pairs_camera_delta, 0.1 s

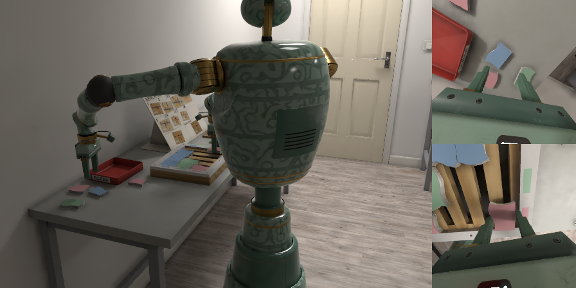R 0 15 1871, 2 94 34, 23 -33 91, 49. L -467 106 1552, 1 95 33, -13 32 -94, 62. Base. Camera 708, -1 -94 -33

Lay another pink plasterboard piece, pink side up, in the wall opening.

R: position x=+0 y=+0 z=+0 grip=-10 | L: position x=-42 y=+22 z=-40 rotation rx=+0.0 ry=-2.4 rz=-0.9 | base forward=+0 left=+0 turn_left=+0.0
